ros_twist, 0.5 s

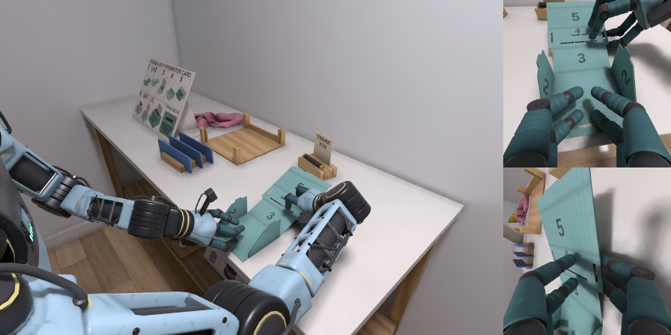R 638 -45 37, 25 72 -64, 14 -69 -71, 26, tips 19 -22 131, 19 20 131, -19 21 131, -19 -21 131. L 465 8 30, 81 -12 -57, -14 -99 0, 9, tips 19 12 131, 19 -12 131, -19 -13 131, -19 13 131. Base. Camera 166 -427 528, 54 66 -52, 77 -64 -2

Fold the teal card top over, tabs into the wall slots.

right_twist: {linear: {x: -0.038, y: -0.017, z: 0.043}, angular: {x: 0.00, y: -0.81, z: 0.56}}
right_gripper: {position: 0.000}
right_thumb: {thumb_x: 0.000, thumb_y: 0.031, thumb_z: -0.011}
right_index: {index_x: 0.000, index_y: -0.046, index_z: -0.022}
right_middle: {middle_x: 0.000, middle_y: -0.046, middle_z: -0.022}
right_ring: {ring_x: 0.000, ring_y: 0.045, ring_z: -0.021}
left_twist: {linear: {x: 0.000, y: -0.001, z: 0.000}, angular: {x: 0.00, y: 0.00, z: 0.00}}
left_gripper: {position: 0.009}
left_thumb: {thumb_x: 0.000, thumb_y: 0.000, thumb_z: 0.000}
left_index: {index_x: 0.000, index_y: 0.000, index_z: 0.000}
left_middle: {middle_x: 0.000, middle_y: 0.000, middle_z: 0.000}
left_ring: {ring_x: 0.000, ring_y: 0.000, ring_z: 0.000}
cmd_vel: {linear: {x: 0.000, y: 0.000}, angular: {z: 0.000}}
